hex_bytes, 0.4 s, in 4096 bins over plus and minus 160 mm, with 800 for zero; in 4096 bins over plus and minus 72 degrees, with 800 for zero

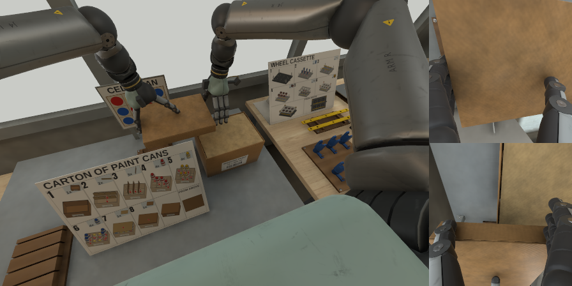R -8 441 514, -16 98 -7, 47 2 -88, 126, tips 0 -76 145, 23 74 147, 0 74 147, -23 74 147. L -211 422 441, 21 98 6, 92 -22 33, 126, tips 0 76 145, 23 -74 146, 0 -74 147, -23 -74 147. Base. Camera 660, 0 79 61, 100 0 0

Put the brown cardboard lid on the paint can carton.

9318607CE8008008000128008008008008008008008008008008008007D59328558008008000008008008008008008008008008008008008008008047FF
